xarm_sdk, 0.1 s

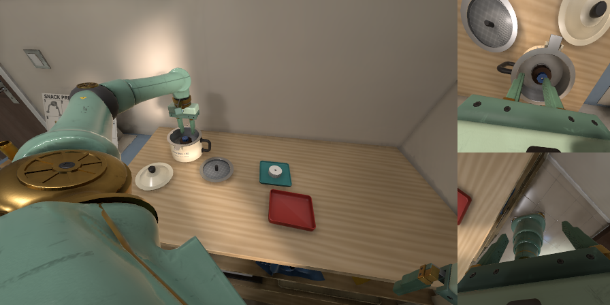R 382 -152 190, 0 0 -100, 0 -100 0, 110. L 394 646 143, -1 -1 -100, -61 79 0, 38. Base. Head 48 42. Camera 107 63 577, 50 55 -67, 74 -67 0
right.set_servo_cartesian([382.2, -151.7, 189.6, -180.0, 0.0, 0.0])
right.set_gripper_position(850)
left.set_servo_cartesian([393.9, 645.8, 142.8, 179.8, -0.7, -142.3])
left.set_gripper_position(290)
base.move(0.0, 0.0, 0.0)
head.move(47.9, 41.9)

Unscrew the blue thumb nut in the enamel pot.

right.set_servo_cartesian([382.3, -151.9, 189.5, -180.0, 0.0, 0.0])
left.set_servo_cartesian([390.7, 668.7, 143.4, 179.5, -0.4, -149.1])
head.move(47.8, 41.9)
